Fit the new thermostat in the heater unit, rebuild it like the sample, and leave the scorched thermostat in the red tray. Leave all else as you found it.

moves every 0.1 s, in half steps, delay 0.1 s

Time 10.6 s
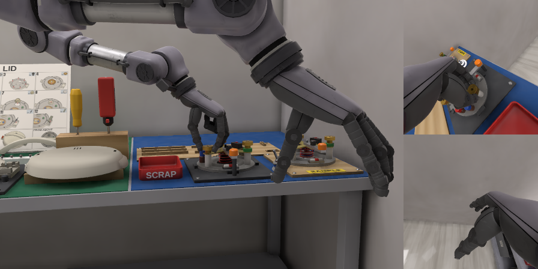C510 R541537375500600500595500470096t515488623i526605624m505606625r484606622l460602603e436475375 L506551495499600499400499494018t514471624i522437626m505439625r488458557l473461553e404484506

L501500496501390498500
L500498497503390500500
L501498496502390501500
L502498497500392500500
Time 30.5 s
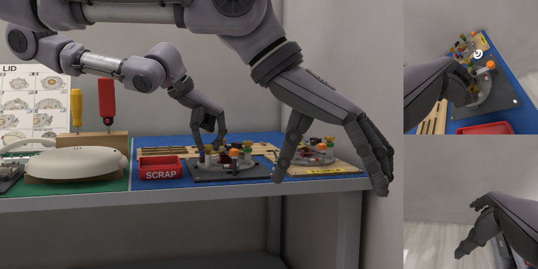C510 R540537375500600500595500470096t515488623i526605624m505606625r484606622l460602603e436475375 L506550495500600498416499446018t515471625i522436626m505438625r488458556l472461551e405487495

L500500500503388500500
L500500500504392501500
L501500498503390502500
L501500498502392501500t502485496m500504499r500499499l500499499
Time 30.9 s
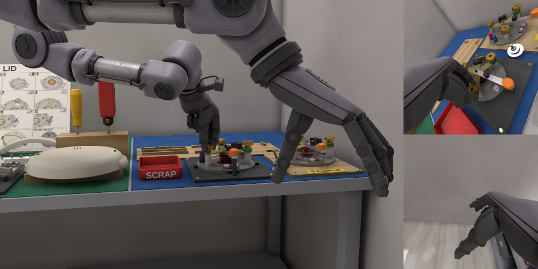C510 R541537374500600500595500470096t515488623i526605624m505606625r484606622l460602603e436475375 L506550495501600499482499402018t514471625i522437626m505438625r488458556l472461551e420491480

L500500500502392501500
L500498500500392503500
L500498500500422503500
L500498500500466503500
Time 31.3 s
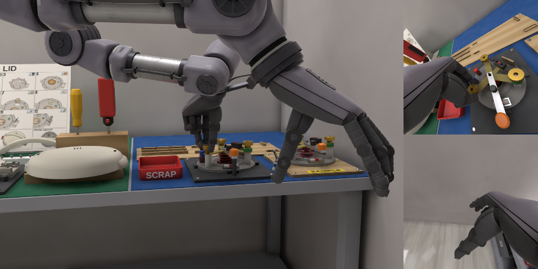C510 R541537375500600500595500470096t515488623i526605624m505606625r484606622l460602603e436475375 L506550495501600500551499414019t514471625i522437626m505438625r488457555l472460550e438489477

hold
hold
L500500500502502501500t503487496i499508497
L500500500502504501500t501494499i500504499m500502499
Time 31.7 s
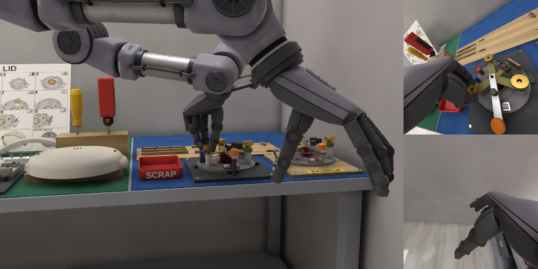C510 R541537375500600500595500470096t515488623i526605624m505606625r484606622l460602603e436475375 L506550495500600500554500416019t514471625i522437626m505438625r488457555l472460550e439489477

L498500499500512500500t499500500i500499500m500499500
L499500502500528500500t500501500
L500500500500560500500i500499500m500499500
L498500499500590500500t500501500i500499500m500499500
